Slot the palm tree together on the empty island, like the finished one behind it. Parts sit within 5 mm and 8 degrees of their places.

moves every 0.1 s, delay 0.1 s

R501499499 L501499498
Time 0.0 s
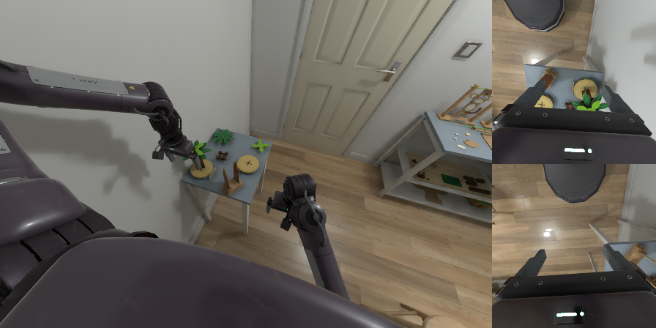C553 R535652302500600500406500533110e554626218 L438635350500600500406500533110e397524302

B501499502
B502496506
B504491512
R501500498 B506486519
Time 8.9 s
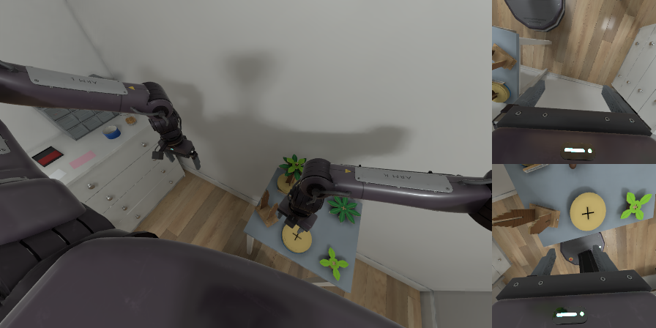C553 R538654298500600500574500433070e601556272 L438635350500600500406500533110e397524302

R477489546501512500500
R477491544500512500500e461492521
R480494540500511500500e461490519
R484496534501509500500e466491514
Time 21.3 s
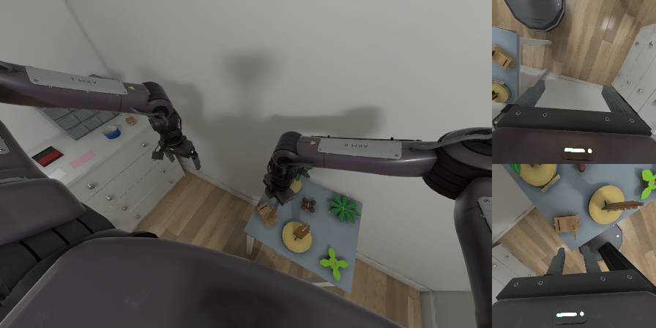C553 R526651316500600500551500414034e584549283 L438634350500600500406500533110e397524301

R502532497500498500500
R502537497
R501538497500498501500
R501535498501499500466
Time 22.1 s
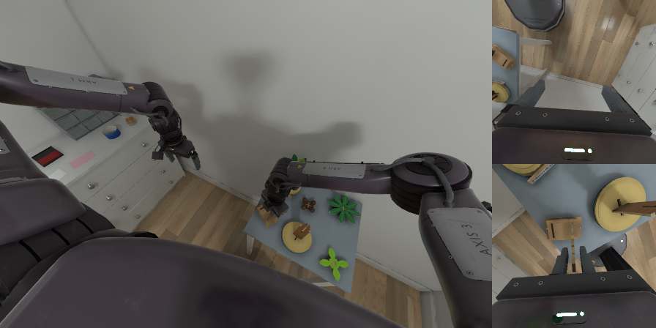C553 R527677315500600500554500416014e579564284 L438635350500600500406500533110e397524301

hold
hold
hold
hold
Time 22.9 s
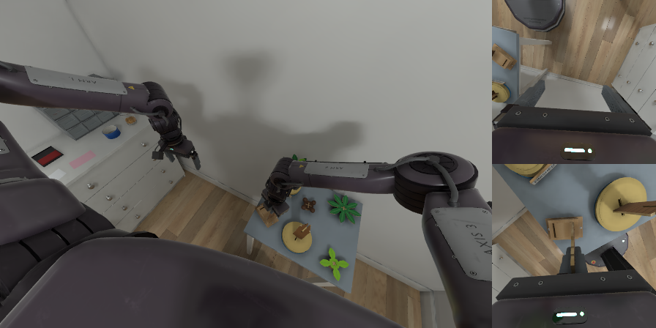C553 R527673315499600501553501415004e580563283 L438634350500600500406500533110e397524301

R502447496499499499500
R504441496499498500500
R507440494499498500500e515464493
R512441491500496500500e514459490
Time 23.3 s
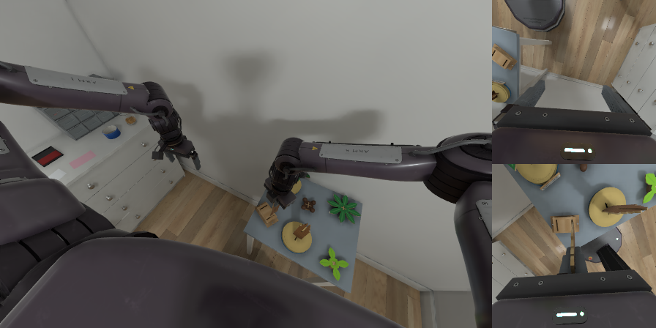C553 R528650314500600500555500416004e586551282 L438634350500600500406500533110e397524301

R517443487500494500500e517453484
R524448481500492500500e522457477
R531455475499489500500e526459469
R538464470499487500500e529466463
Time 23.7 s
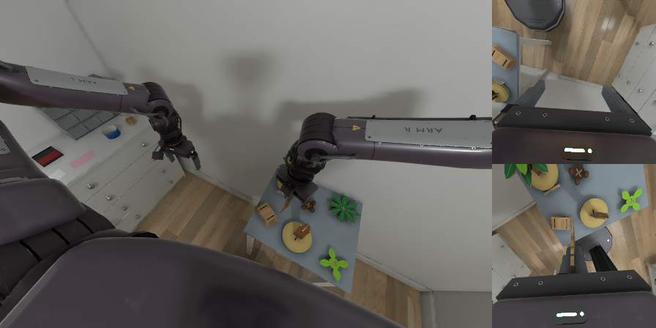C553 R537627308500600501563500423004e595532274 L438635350500600500406500533110e397524301

R542474467499485500500e533480459
R538489470500486500500e529494464
R531501476500489500500e522501472
R519510486499494500500
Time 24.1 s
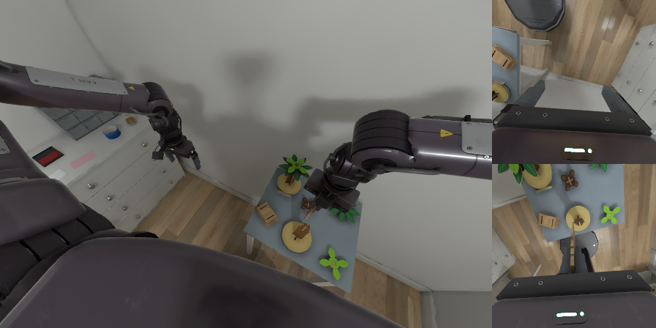C553 R553618295500600500578500437004e608523257 L438634350500600500406500533110e397524302

R508514494500497500500
R502509497
R501503498
hold
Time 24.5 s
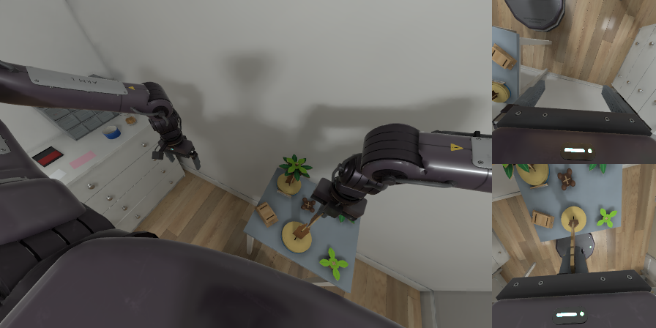C553 R556623293500600500581500441004e612525253 L438635350500600500406500533110e397524302

hold
R500504498500500500500
R500510498
R500513499
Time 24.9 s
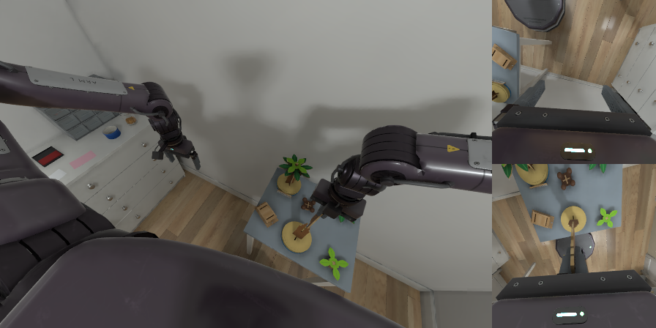C553 R556624293500600500581500441004e612525254 L438635350500600500406500533110e397524302

R500514499
R501521498
R501528498
R500534498
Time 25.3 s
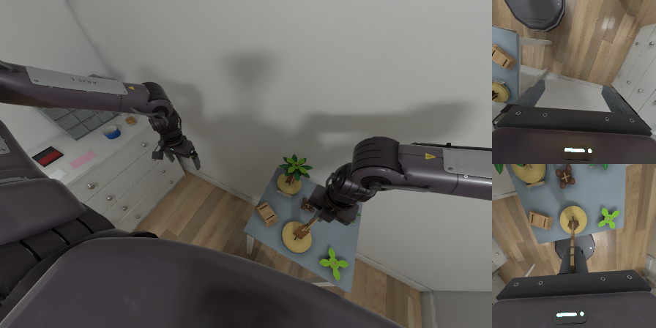C553 R556633292500600500581500441004e612529256 L438635350500600500406500533110e397524302

R501537499e494517514
R501535499e495517512
R501531499e497520509
R500530498e501527505
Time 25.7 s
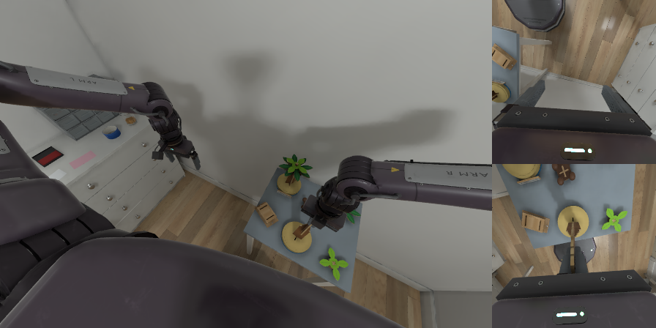C553 R556648293500600500581500441004e610537261 L438635350500600500406500533110e397524302

R500529498e499530505
R501530499e497525506
R501531499e496525505 Le503499503
R500527499e499525501
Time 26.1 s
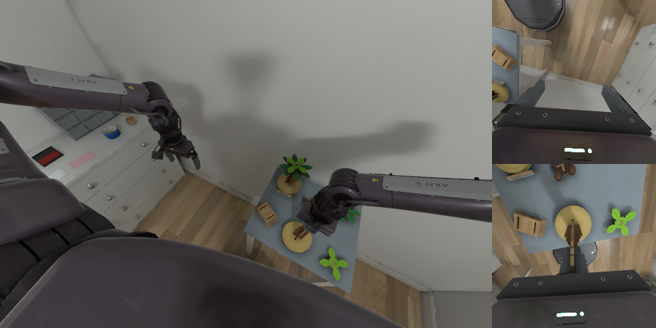C553 R556662293500600500581500441004e610548264 L438634350500600500406500533110e397524302

R500520499e498521500
R501510498
hold
hold
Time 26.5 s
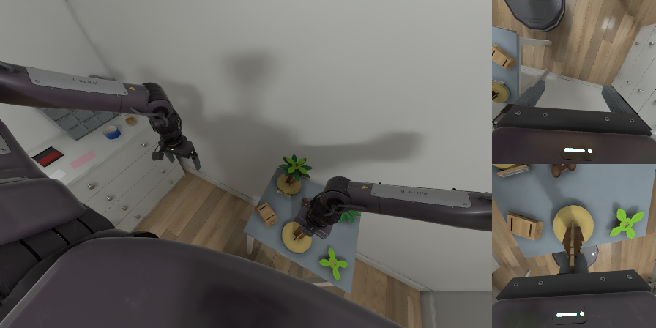C553 R556670292500600500581500441004e609557264 L438635350500600500406500533110e397524302

hold
hold
R500501499
R500502500
R500503499
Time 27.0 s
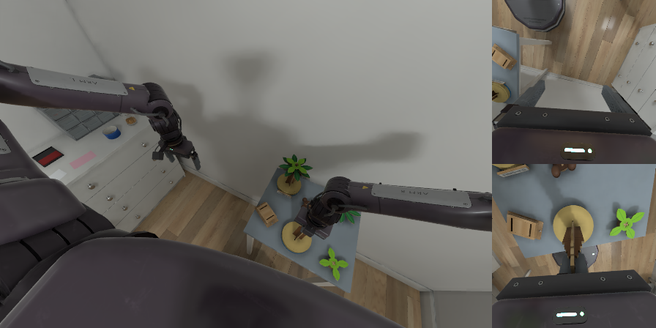C553 R556670293500600500581500441004e609557264 L438635350500600500406500533110e397524302

R501504499
R501504499
R500504499
R500504498
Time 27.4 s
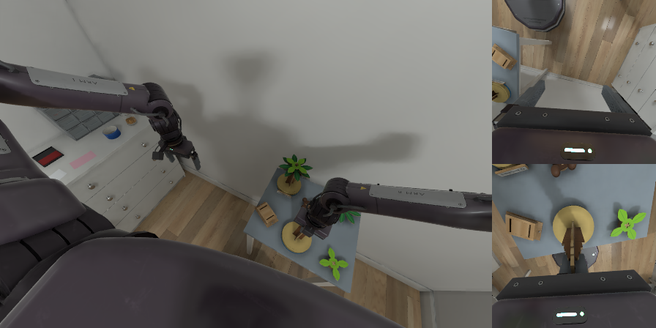C553 R556672293500600500581500441004e609558264 L438635350500600500406500533110e397524302

R501504498
R501504499
R500504499
R500504498
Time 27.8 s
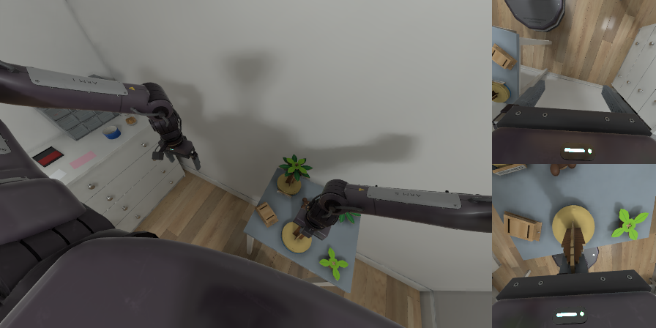C553 R556674293500600500581500441004e609559264 L438635350500600500406500533110e397524302

R501504498
R501504499
R501504499500500500530
R500503499
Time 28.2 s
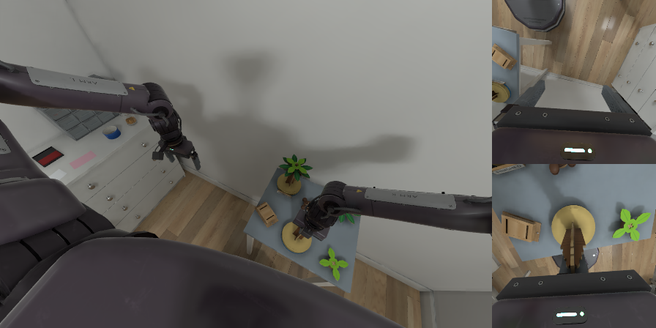C553 R556676293500600500581500441004e608561264 L438635350500600500406500533110e397524302

hold
hold
R501501499
hold
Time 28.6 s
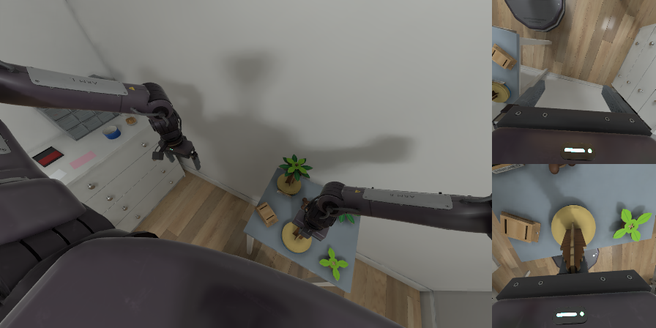C553 R556677293500600500581500441010e608561265 L438635350500600500406500533110e397524302

hold
hold
hold
R500487499
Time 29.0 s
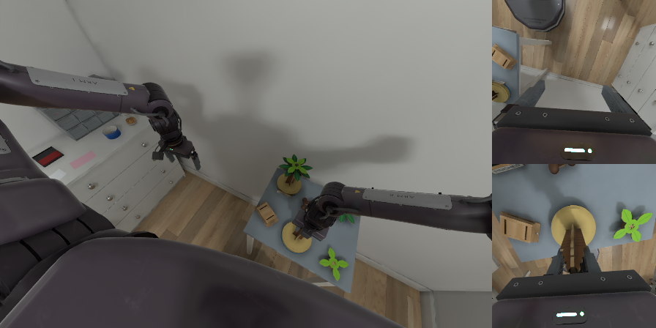C553 R556677293500600500581500441034e608561265 L438635350500600500406500533110e397524302

R500474499
R501461499
R501454499500501500500e507472495
R503458503500505500500
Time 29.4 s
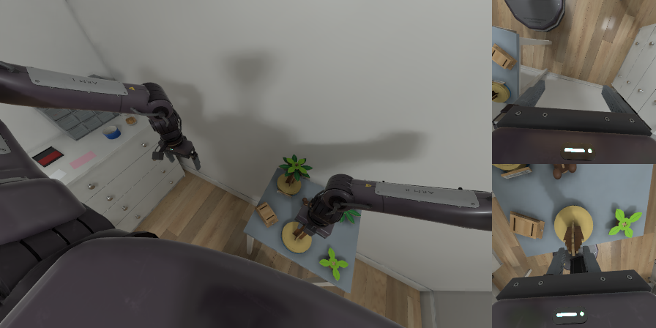C553 R556664293500600500580500441034e610556263 L438635350500600500406500533110e397524302

R507468509499510500540
R514481521499519500540
R520493532500529500540
R524503538500535500540
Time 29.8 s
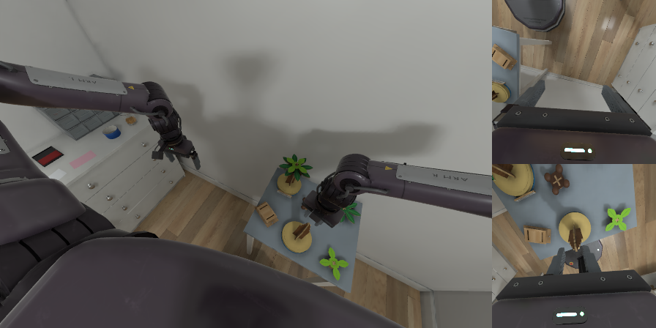C553 R561652300500600500565500424034e612547261 L438634350500600500406500533110e397524302

R526509540500537500540
R526513540500538500528e489512514
R525517540501538500500
R524526538501535499500
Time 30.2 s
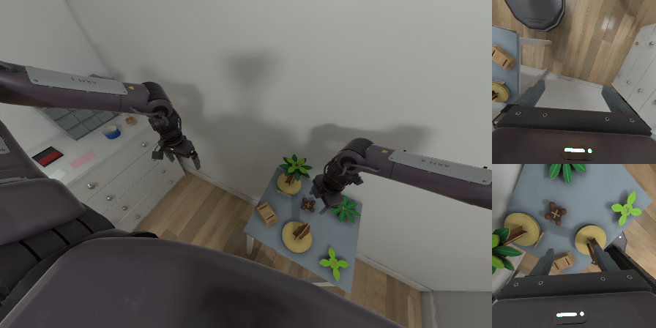C553 R572657318500600499514499401076e610552263 L438635350500600500406500533110e397524302

R522537534500532499500
R517547526501525500500
R512552518501517500500
R507550510501510500500
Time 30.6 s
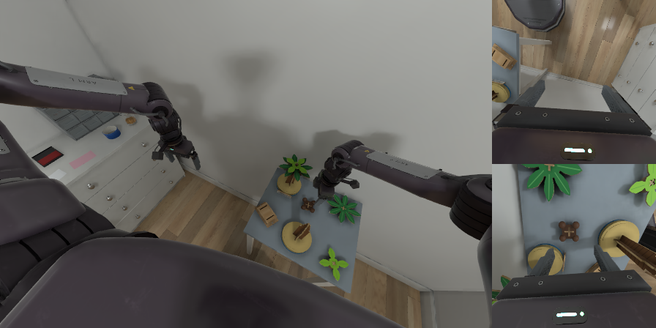C553 R580674331500600499470499405076e601564270 L438635350500600500406500533110e397524301

R503544504501505500500
R502533500
R501522499501500499500
R500511499
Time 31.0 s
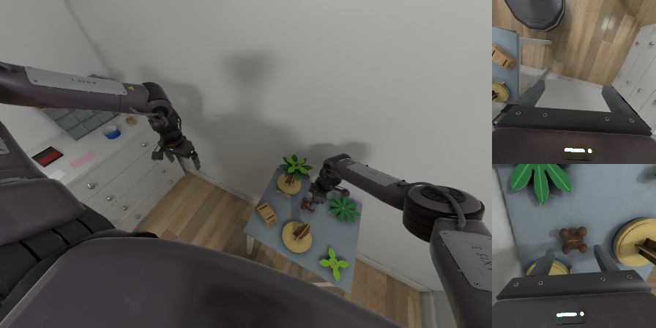C553 R582692334500600499463499407076e590577274 L438635350500600500406500533110e397524301

hold
hold
hold
R500507498
R500516498
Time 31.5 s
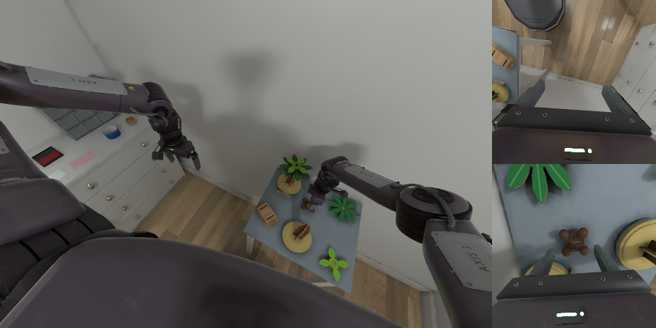C553 R582694334500600500463500407076e588579274 L438635350500600500406500533110e397524301

R500524497
R500526498500500500460
R500522497500500500460e462522502
R499513498501500500460e470516500
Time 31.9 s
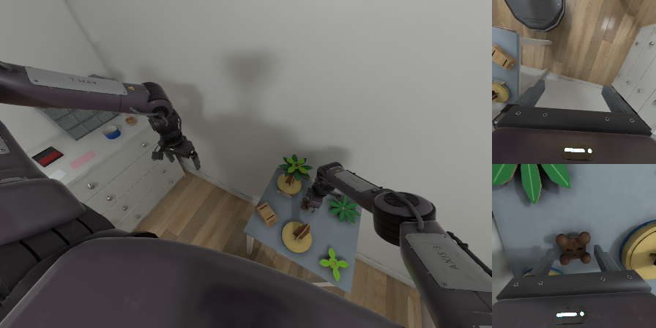C553 R582704334500600499463499407076e577587275 L438635350500600500406500533110e397524301

hold
R500500497501500500460
R501498497500500500460
R501499496500500500490
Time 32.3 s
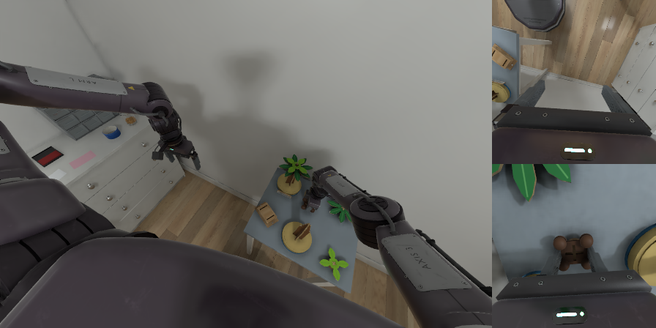C553 R582708335500600500463500407048e571591275 L438635350500600500406500533110e397524301

R500499496500500500490
R500499496500500500490
hold
hold
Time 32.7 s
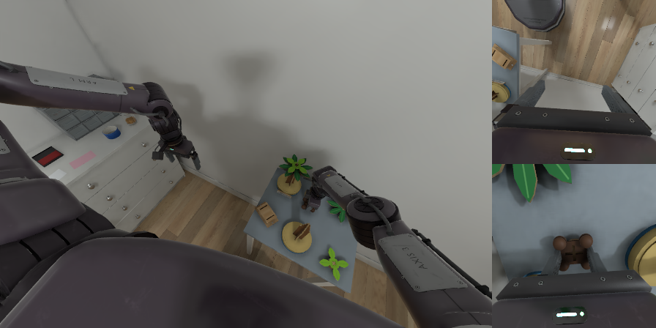C553 R582708335500600500463500407047e569591276 L438635350500600500406500533110e397524302

R500489495
R500475495
R501459497
R499451495e542465497
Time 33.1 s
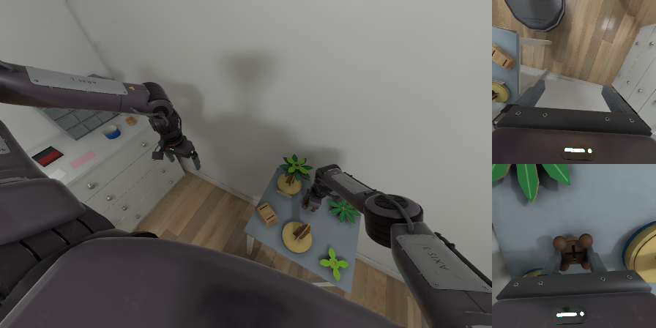C553 R582703334501600500463500407047e580586275 L438635350500600500406500533110e397524301

R497446494500501500500e534464496
R496444491e529466493
R494443488499502501500e526469491
R492445485499503501500
